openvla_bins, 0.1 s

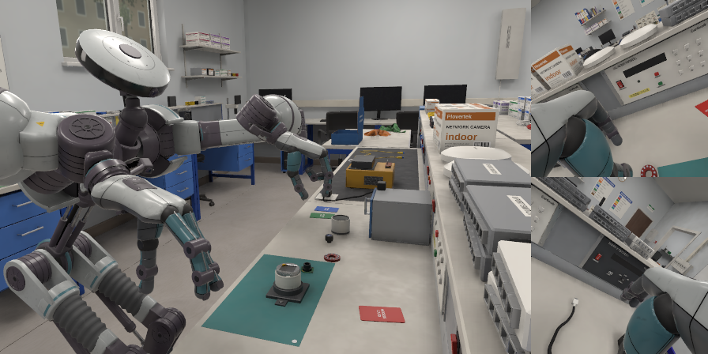R -127 147 554, 23 97 -2, 76 -19 -62, 119, tips 21 -14 152, 30 130 154, 6 130 154. L 128 37 1033, 18 97 13, -98 17 11, 17, tips 22 -32 153, 23 -84 155, 9 -55 93. Base. Camera 458, -2 -97 -22

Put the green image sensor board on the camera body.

128 128 128 128 128 128 255 128 128 128 128 128 128 128 128 128 124 147 125 133 132 135 38 128 128 128 128 128 128 128 128 128 128 128 128
